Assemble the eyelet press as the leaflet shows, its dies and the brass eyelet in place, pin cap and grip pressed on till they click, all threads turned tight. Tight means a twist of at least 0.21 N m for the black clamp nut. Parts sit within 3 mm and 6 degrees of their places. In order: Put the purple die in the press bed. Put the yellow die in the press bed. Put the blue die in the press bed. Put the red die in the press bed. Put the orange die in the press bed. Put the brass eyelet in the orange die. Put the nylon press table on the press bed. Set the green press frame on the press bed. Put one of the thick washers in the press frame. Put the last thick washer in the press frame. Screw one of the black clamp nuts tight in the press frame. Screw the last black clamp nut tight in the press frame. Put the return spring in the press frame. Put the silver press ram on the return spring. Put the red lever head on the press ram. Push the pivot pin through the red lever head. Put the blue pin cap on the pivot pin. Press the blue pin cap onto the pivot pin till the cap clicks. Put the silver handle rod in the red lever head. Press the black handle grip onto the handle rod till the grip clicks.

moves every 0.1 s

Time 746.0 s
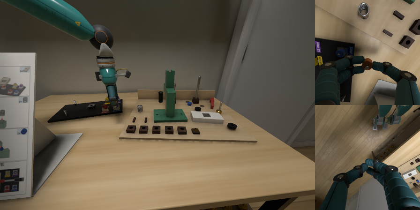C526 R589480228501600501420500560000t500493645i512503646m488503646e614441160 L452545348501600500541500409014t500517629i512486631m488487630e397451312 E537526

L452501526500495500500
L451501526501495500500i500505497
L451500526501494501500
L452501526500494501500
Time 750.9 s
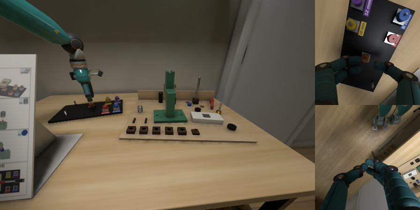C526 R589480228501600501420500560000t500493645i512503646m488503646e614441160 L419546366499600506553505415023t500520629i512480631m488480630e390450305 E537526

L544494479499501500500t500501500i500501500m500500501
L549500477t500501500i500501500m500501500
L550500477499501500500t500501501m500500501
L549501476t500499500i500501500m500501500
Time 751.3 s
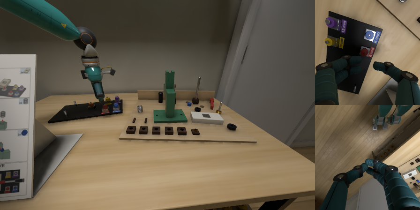C526 R589480228501600501420500560000t500493645i512503646m488503646e614441160 L438545357499600505552505415021t500520629i512482631m488481630e393450308 E537526

L550500476499501500500t500499500
L549500477t500498499i500501499m500502499e521504516
L550500477499501500500t500496499i500503499m500503499
L550501477t500495498i500505498m500504498
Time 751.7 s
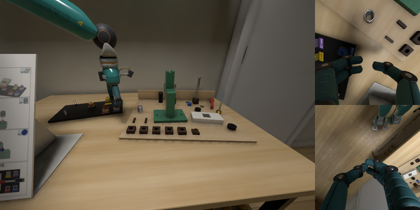C526 R589480228501600501420500560000t500493645i512503646m488503646e614441160 L460545346499600504551504414018t500518629i512483630m488483630e401452315 E537526

L549500477499501499500t500500501i500500501m500500501
L549500476
L549501476499501500500m500498501
L550501477499501500500e540507515
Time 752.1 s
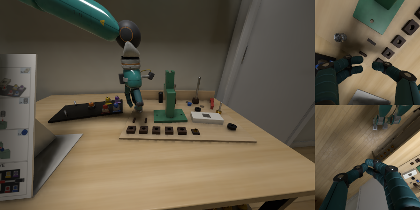C526 R589480228501600501420500560000t500493645i512503646m488503646e614441160 L482545336499600503550503413017t500518629i512483631m488483631e415457322 E537526

L549500477t500501500
L549500477499501499500
L549501476
L549500477499501500500
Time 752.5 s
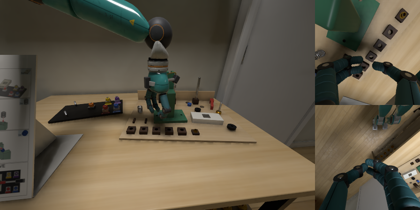C526 R589481228501600501420500560000t500493645i512503646m488503646e614441160 L503545326500600501549501413019t500518629i512483631m488483630e433461327 E537526

L550502480
L550509486e549511500
L548516494499500499500e548514497
L543522502
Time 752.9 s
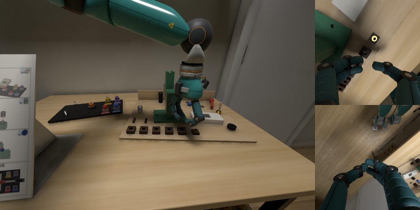C526 R589480228501600501420500560000t500493645i512503646m488503646e614441160 L524549320499600500548500412019t500519629i512483631m488483630e455466327 E537526

L535522507
L524517507
L514510505
L506504503
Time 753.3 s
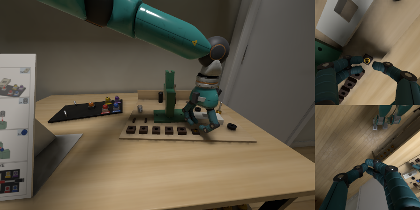C526 R589480228501600501420500560000t500493645i512503646m488503646e614441160 L536556322500600499548500412019t500519629i512483631m488483630e466472324 E537526

L501502501
hold
hold
hold
Lt500499500i500501500
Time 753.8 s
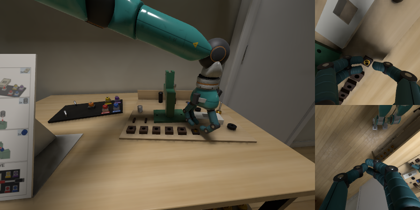C526 R589480228501600501420500560000t500493645i512503646m488503646e614441160 L536556323500600500548500412019t500519629i512483631m488483630e466472324 E537526

L499502500t500497499i500502499m500502499
L498505500501501499500t500499500i500501500m500501500
L498506500t500498499i500502499m500502499
L499506500t500498499i500502499m500502499
